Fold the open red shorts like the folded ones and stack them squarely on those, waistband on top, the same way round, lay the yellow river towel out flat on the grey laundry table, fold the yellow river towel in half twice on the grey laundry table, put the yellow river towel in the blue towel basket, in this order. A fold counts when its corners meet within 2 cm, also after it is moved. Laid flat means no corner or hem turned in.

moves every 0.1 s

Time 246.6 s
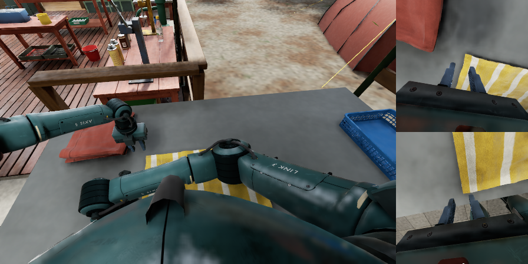C551 R442645280500600500599500512033e515584297 L433645346500600500599500512033e393560291 E492550

R505486501 L503485501
R505488502 L504486501
R505489502 L504488500
R506489502 L503489500
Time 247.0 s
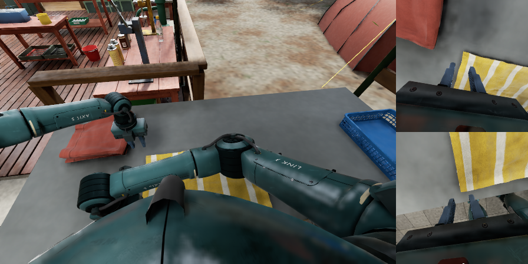C551 R444639281500600500599500512033e517582299 L434639347500600500599500512033e392557291 E492550

R505490501 L503490500
R504492501 L503491500
R504494501e502493506 L503493500
hold
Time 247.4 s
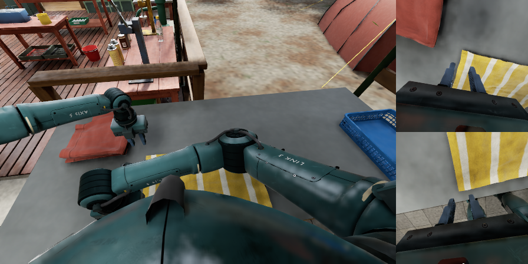C551 R446635281500600500599500512033e518580301 L436635347500600500599500512033e392555291 E492550

hold
R500500500
hold
B499498500
B495493500
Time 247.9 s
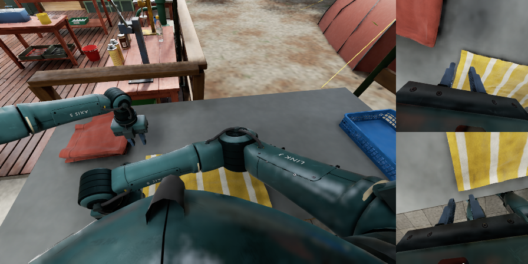C551 R446635281500600500599500512033e518580302 L436635347500600500599500512033e392555291 E492550

B490485500
B484477499
B480472499
L501499500 B478470499
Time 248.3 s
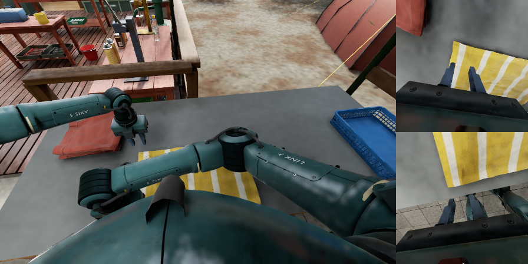C551 R446635281500600500599500512033e516580303 L436635347500600500599500512033e390555292 E492550

B479471500
B483476500
B488483500
B494492500
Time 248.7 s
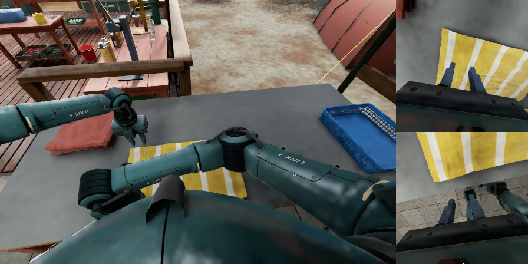C551 R446635281500600500599500512033e517580302 L436635347500600500599500512033e391555292 E492550

hold
hold
hold
hold
